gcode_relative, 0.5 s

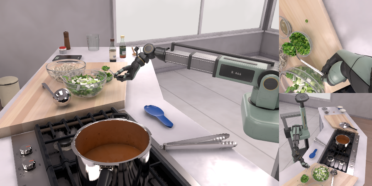R 827 -2 134, 70 71 -7, 5 -15 -99, 0, tips 16 42 124, 24 54 125, 7 52 125, -10 44 56. Camera 320 1250 637, 26 -87 -41, -96 -29 1

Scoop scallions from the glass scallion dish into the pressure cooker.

G91 G1 X-18.5 Y18.4 Z20.9 A-0.2 B-1.4 C3.0 S0.0
